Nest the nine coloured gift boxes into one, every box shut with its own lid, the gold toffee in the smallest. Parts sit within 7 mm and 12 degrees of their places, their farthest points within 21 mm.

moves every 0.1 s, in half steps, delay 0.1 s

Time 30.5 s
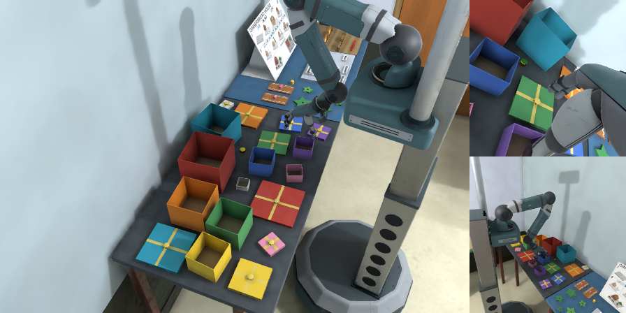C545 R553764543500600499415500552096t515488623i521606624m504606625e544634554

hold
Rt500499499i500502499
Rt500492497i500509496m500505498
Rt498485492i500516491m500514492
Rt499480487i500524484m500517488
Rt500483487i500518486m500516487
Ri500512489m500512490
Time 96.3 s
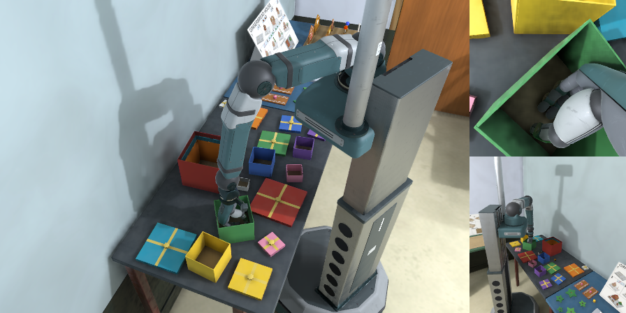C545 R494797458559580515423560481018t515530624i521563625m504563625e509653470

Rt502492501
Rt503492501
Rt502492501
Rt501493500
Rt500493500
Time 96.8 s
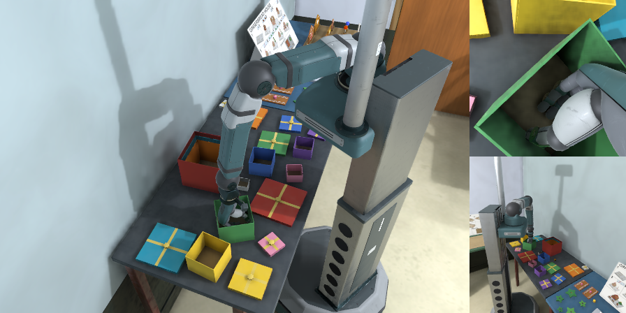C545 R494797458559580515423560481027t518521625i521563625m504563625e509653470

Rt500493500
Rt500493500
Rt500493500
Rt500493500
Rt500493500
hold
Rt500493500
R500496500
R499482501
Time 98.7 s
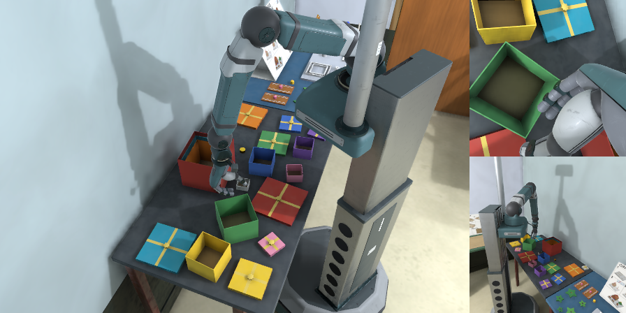C545 R489764471559580508421560489044t515504624i521563625m504563625e512623482

Rt500499500
R501500501500500500500t500498500
hold
hold
R509506489500496500500t500503500
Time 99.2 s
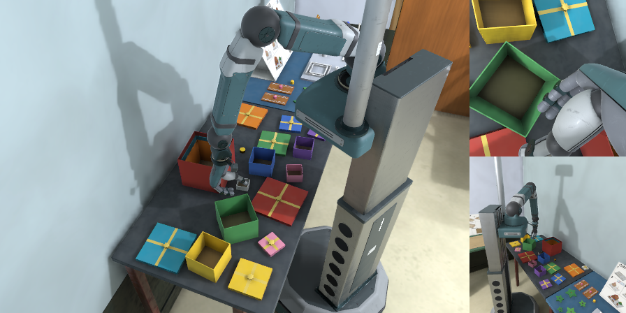C545 R489764471559580508421560489046t515502625i521563625m504563625e512623482

R518512478500490500500t500512500
R527518464500484500500t500512500
R532522458500482500500t500513500
R531520460500482500500t500515500
R523516471500486500500t500515500
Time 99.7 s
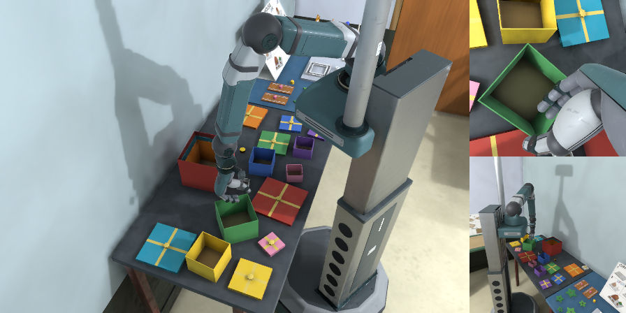C545 R494768464558580514422560481035t515513625i521563625m504563625e513625476

R513508485t500511500
Rt500504499i500497499m500499500
R500500500t500504500i500500499m500501500
Rt500507498i500497499m500498499
R500502500t501513497i500494499m500497499
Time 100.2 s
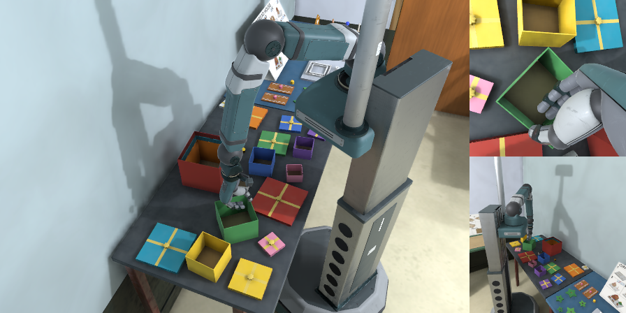C545 R498770460557580518424560476020t516527624i521562625m504563625e514627473

R500516500t499500500i500502501m500501500
R500534500t500503500i499500500m500499500
R501554501t499495502i500505501m500502501
R500566500
R500566500
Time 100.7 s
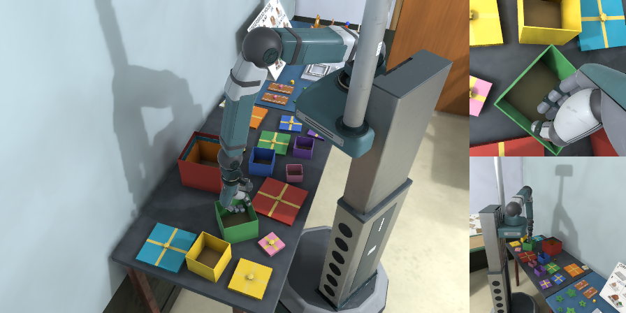C545 R498776460558580518424560476013t515534624i521561625m504562625e512633472

R500556500t500498500m500501500
R500546500
R501536501
R501522501
hold
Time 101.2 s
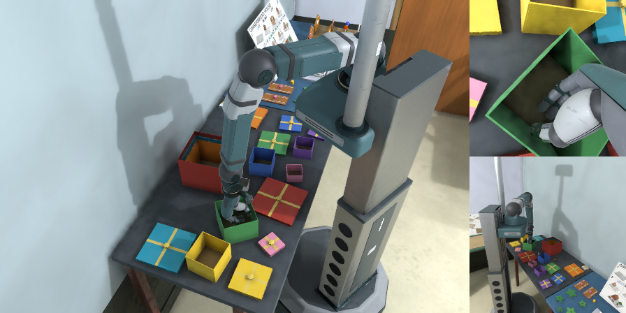C545 R498790460558580518424561476018t515530624i521563625m504563625e509646471

hold
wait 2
Ri500503500m500504500
Ri499505500
Ri499507501m500507502
Ri499507501m500507502
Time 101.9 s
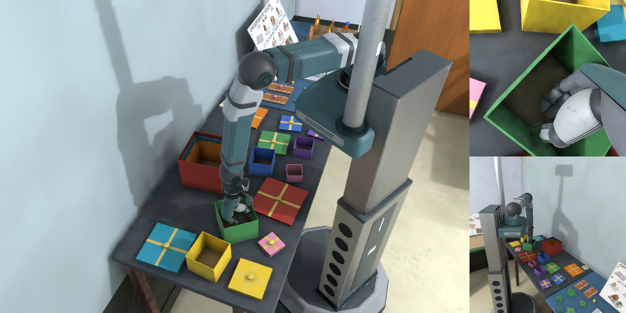C545 R497791460558580518424560476020t515530624i521566625m504566625e509647471

Ri501507501m501507502
Ri501507501m501507502
Ri501507500m500507501
Ri500507500m500507501
Ri500507500m500508501
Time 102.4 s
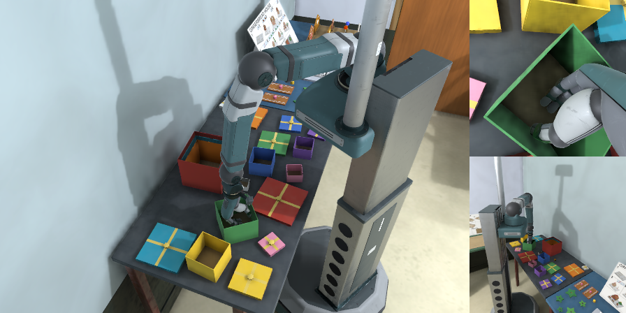C545 R497791460558580518424560476031t515530624i521576627m505576628e509647471

Ri500507500m500508501
Ri501507500m500508501
Ri501507499m500508500
Ri500506499m499503498
Ri499507499m500507500
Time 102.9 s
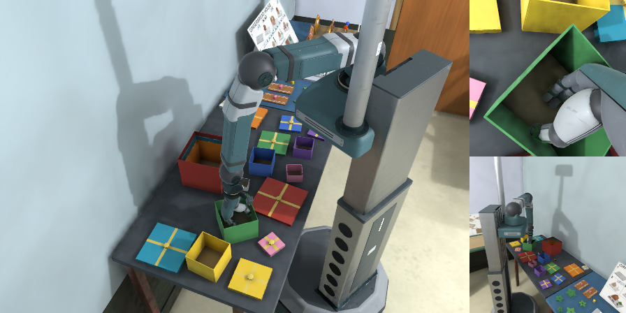C545 R497791460558580518424560476042t515530624i522587626m505588629e509647471

Ri500507499m500508500
Ri501507499m500508500
Ri501507498m500508499
Ri501507498m500508499
Ri500507498m500508499
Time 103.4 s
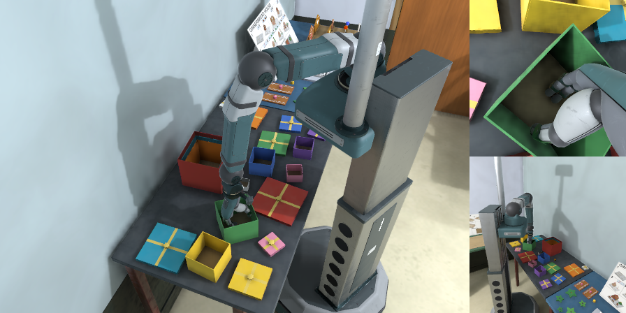C545 R497791460558580518424560476052t515530624i522597625m504598628e509647471

Ri500507498m500508499
Ri500507498m500508499
Ri501507498
Ri501507498m500508499
Ri501507497
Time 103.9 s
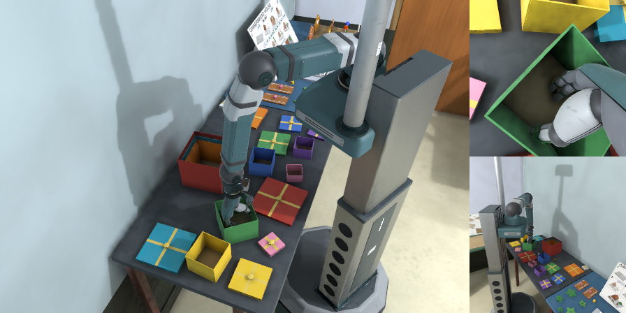C545 R498791460557580518424560476059t515530624i522608622m504600628e509647471

Ri501507497
Ri501504498m500508499
Ri501503498
Ri502504498
Ri502506497
Ri503507497m501508499
hold
Ri502507497
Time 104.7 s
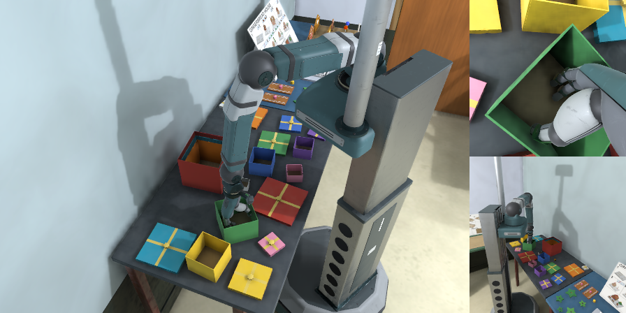C545 R498791461557580518423560476064t515530624i525615618m505602628e509646471

Ri500507496
Ri499506496
Ri498506496m500508498
Ri497507496
Ri497507496m499508498
hold
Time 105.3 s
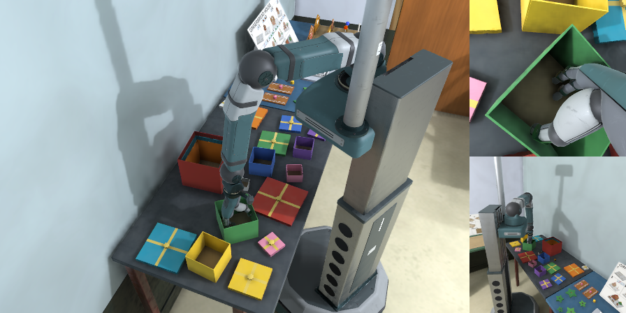C545 R498791460557580518423560476067t515530624i524620615m505603628e509646471

Ri499507496m499508498
R497500500i501506496
R497494500i503506496
Ri504504497m500508498
Ri502504497m500508498
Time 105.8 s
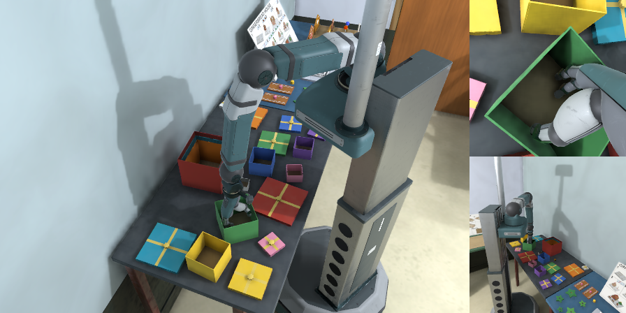C545 R497790460557580518423560476074t515530624i525628611m504610626e509646471

Ri501504497m501508498
Ri500503497
Ri500503497m502508497
hold
hold
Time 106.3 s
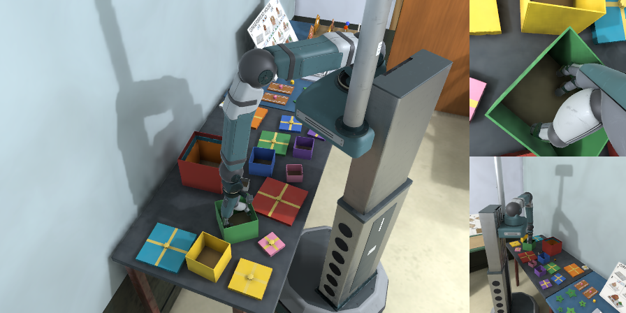C545 R497790460557580518424560476078t515530624i526633606m505613625e509645471

Ri498498502m500508497
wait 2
Ri499498502m499507497
Ri500498502m499507497
Ri500498502m498507497
Ri500498502m499507497
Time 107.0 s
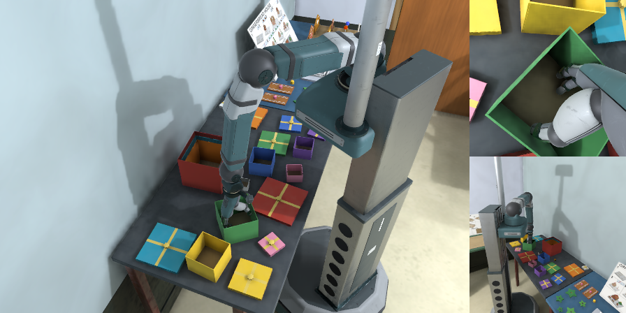C545 R497790460557580518424560476078t515530624i524630609m505616623e509645471

Rm499507497
Rm499507497
Rm500507497
Ri500501500m501507497
Rm501507497
Ri500501499m501507497
Ri500503498m500507497
hold
Ri500502499m499507497
Rm499507497
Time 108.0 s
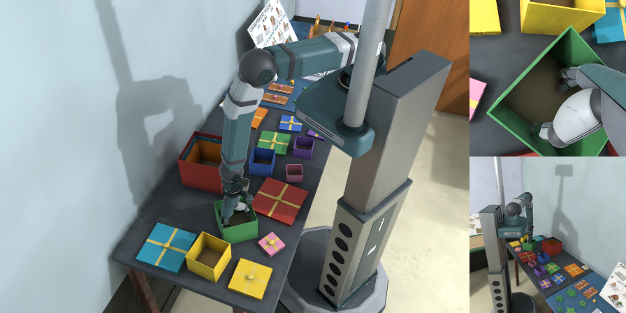C545 R497790460557580518423560476081t515530624i525633608m505621620e509645471

Ri500501499
R500502500i500502498m499507497
Rm499507497
Rm499507497
Rm499507497
hold
Rm500507497
hold
Rm501507497
R500500500
R500498500m502507497
R500498500
hold
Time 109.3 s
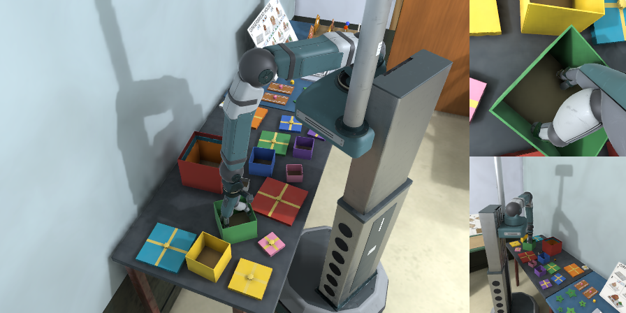C545 R497789460557580518423560476082t515532624i524632609m505626617e509645471

hold
Rt498493500m498501500
Rt500489501m496500501
Rt502488501m495499501
Rt504488501m495501501
